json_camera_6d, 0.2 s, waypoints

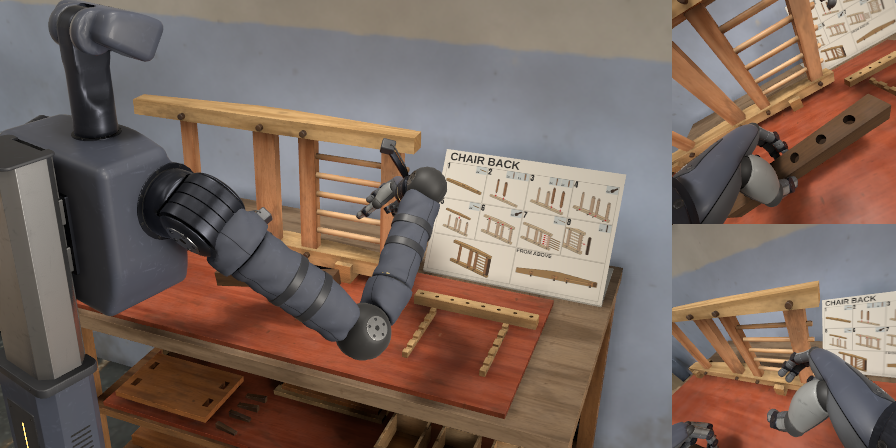R 67 -34 1744, -69 45 57, 41 -40 82, 48, tips 15 15 124, 24 78 125, 6 78 126, -10 40 66, -21 39 60. L -147 107 1790, 19 92 35, -40 40 -82, 25, tips 15 -27 124, 23 -68 125, 5 -67 125, -10 -42 57, -22 -42 51. Base. Camera 1000, -1 -90 -43
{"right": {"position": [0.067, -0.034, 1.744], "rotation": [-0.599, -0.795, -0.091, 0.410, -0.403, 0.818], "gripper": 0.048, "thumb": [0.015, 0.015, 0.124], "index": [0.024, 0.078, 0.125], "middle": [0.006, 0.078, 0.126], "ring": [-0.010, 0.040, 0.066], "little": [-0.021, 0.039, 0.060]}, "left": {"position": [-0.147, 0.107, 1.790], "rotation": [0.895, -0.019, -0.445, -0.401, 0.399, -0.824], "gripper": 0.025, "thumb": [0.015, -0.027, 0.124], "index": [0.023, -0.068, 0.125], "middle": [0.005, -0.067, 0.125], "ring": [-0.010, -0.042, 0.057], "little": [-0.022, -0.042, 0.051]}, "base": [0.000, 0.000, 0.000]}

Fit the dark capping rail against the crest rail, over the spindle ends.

{"right": {"position": [0.051, -0.042, 1.749], "rotation": [-0.598, -0.796, -0.093, 0.410, -0.403, 0.818], "gripper": 0.048, "thumb": [0.015, 0.016, 0.124], "index": [0.024, 0.078, 0.125], "middle": [0.007, 0.078, 0.126], "ring": [-0.010, 0.040, 0.066], "little": [-0.021, 0.040, 0.060]}, "left": {"position": [-0.112, 0.087, 1.793], "rotation": [0.790, -0.300, -0.534, -0.404, 0.401, -0.823], "gripper": 0.011, "thumb": [0.020, -0.066, 0.106], "index": [0.021, -0.046, 0.118], "middle": [0.005, -0.046, 0.116], "ring": [-0.010, -0.042, 0.056], "little": [-0.021, -0.042, 0.051]}, "base": [0.000, 0.000, -0.001]}
